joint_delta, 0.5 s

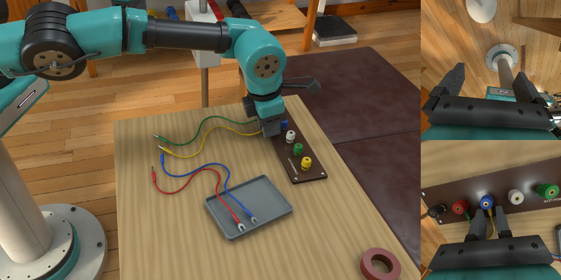R joints -22 82 28 -19 67 2, 860 53 24, 19 9 -98, 42 -91 0, 22. L joints -8 15 131 -31 41 33, 456 270 137, 0 0 -100, 0 -100 0, 94. Camera 876 -585 562, -17 71 -68, 97 23 -1

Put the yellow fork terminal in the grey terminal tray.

R500499501499500504478
